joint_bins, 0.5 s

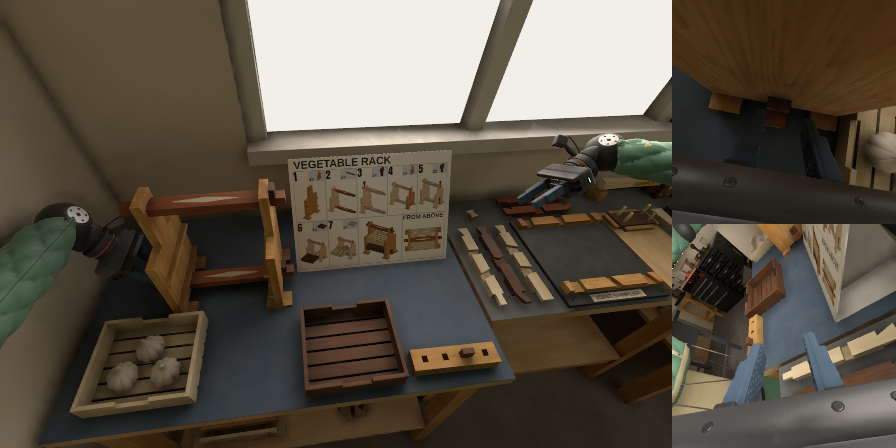R joints 97 61 -109 92 -19 68 119, 778 -299 212, -18 88 -43, 86 -6 -50, 40. L joints 80 63 -88 68 121 -82 -96, 839 593 83, -5 -53 -85, -100 10 -1, 36. Torso joints 642. Camera 327 294 711, 67 -17 -72, -22 -98 2

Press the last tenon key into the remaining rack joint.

128 128 128 128 128 128 128 92 138 164 125 187 99 114 118 83 129
